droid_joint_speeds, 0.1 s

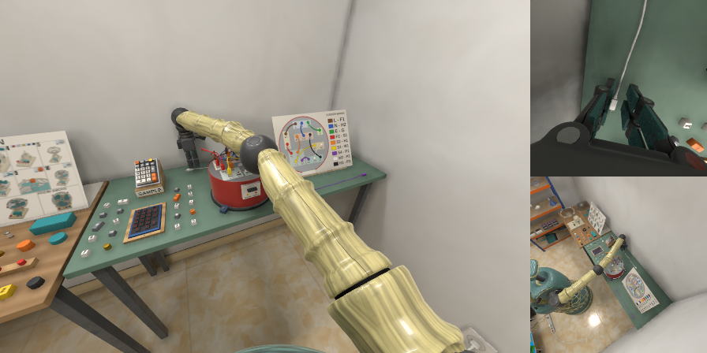R joints 101 -4 73 31 -69 -90 121, 1002 77 40, 0 0 -100, -100 -4 0, 21. Torso joints 385. Base. Head -18 34. Camera 135 -28 493, 79 -26 -56, -31 -95 0

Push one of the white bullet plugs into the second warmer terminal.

[-0.02, 0.00, -0.02, -0.01, 0.00, 0.02, -0.01, 0.81, 0.000, 0.000, 0.000, 0.00, 0.00, 0.00]
